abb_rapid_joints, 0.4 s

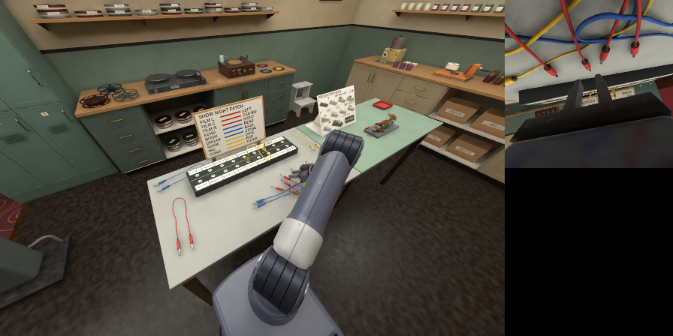R joints 65 66 70 62 60 53, 445 -424 57, 72 27 -64, -35 94 0, 26. Torso joints 584. Base. Head -31 45. Camera 10 109 762, 60 -37 -71, -52 -85 0
MoveAbsJ [65.1,66.0,70.0,62.2,59.6,53.4], vmax, fine, tool0;
g_MoveTo 26.2;
Set_torso [583.5];
Set_base [0.0,0.0,0.0];
Set_head [-31.4,45.1];

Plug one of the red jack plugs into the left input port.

MoveAbsJ [62.2,70.9,67.4,64.7,56.9,52.0], vmax, fine, tool0;
Set_base [-0.1,0.0,0.0];
